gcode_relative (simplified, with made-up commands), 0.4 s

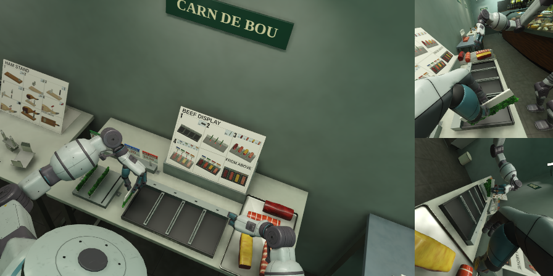R 658 -234 157, 56 14 -82, -11 99 9, 67, tips 22 14 153, 30 101 155, 6 102 155. L 594 275 148, -34 -7 -94, -27 96 2, 1, tips 21 -45 153, 30 -64 155, 6 -67 154. Base. Camera -109 -258 1492, 63 20 -75, 41 -90 11

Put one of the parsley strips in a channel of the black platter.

T1 G91 G1 X-28.3 Y82.2 Z18.3 A6.3 B-4.7 C4.5 S37.5
T1 M100 (thumb) 0.0 11.1 0.0
T1 M100 (index) 0.0 -13.6 0.0
T1 M100 (middle) 0.0 -13.7 0.1
T2 G91 G1 X2.6 Y-8.6 Z11.3 A-2.8 B14.0 C6.7 S0.0
